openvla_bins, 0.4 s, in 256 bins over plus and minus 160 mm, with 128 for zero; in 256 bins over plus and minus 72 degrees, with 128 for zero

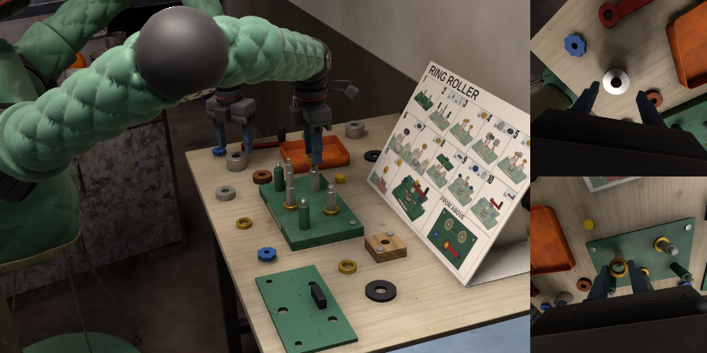R 104 -48 1349, 8 88 47, 26 43 -86, 32. L -72 -75 1533, 8 87 48, 85 19 -49, 66. Camera 700, -8 -88 -46

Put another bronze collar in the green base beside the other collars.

128 128 128 128 128 128 52 126 125 133 127 126 127 153
